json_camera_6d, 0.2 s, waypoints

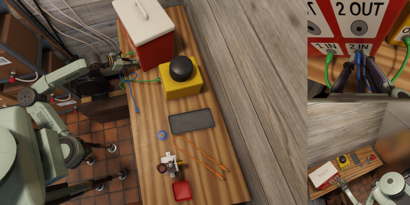R -123 -245 969, 75 -15 64, 45 83 -34, 16. Base. Camera 1767, -9 -33 -94
{"arm": {"position": [-0.123, -0.245, 0.969], "rotation": [0.482, -0.543, -0.688, 0.450, 0.827, -0.337], "gripper": 0.016}, "base": [0.000, 0.000, 0.000]}

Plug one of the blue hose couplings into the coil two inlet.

{"arm": {"position": [-0.120, -0.246, 0.969], "rotation": [0.479, -0.540, -0.692, 0.446, 0.829, -0.338], "gripper": 0.000}, "base": [0.000, 0.000, -0.001]}
